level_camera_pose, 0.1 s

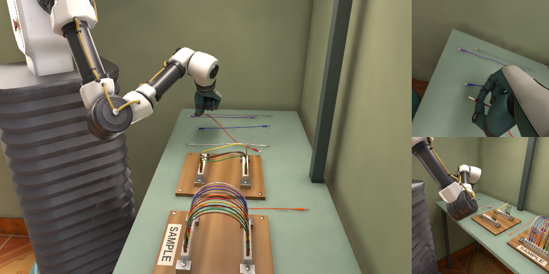R -25 446 1083, -20 98 0, 34 7 94, 0, tips 18 38 106, 19 52 108, 7 45 63, -10 43 56, -22 41 51. Base. Camera 513, 0 44 90, 100 1 0
R494612521480598500534507594000t500500500i500500500m500500500r500500500l500500500 B500500500

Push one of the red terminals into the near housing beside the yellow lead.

R494598522484598493529512595000t503518488i504483487
